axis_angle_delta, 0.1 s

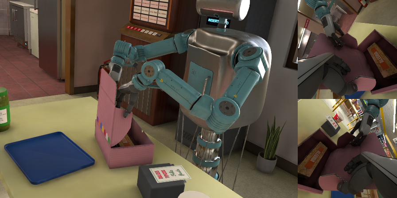R 536 -76 231, 29 -10 -95, 35 94 0, 39, tips 16 19 125, 21 73 126, 4 74 125. L 537 120 230, 29 10 -95, -33 94 0, 39, tips 15 -19 124, 21 -73 126, 4 -74 125. Base. Camera 879 1112 667, -39 -86 -34, -92 38 10

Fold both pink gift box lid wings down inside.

right position: 0.0 -0.1 0.0; rotation: 0.01 0.91 0.41 1.2; gripper: 3.4; thumb: -0.1 0.0 0.0; index: 0.0 -0.6 0.0; middle: 0.0 -0.5 0.0
left position: 0.0 0.1 0.1; rotation: 0.26 0.77 -0.58 0.9; gripper: 3.3; thumb: 0.0 -0.2 0.0; index: 0.0 0.6 0.0; middle: 0.0 0.5 0.0
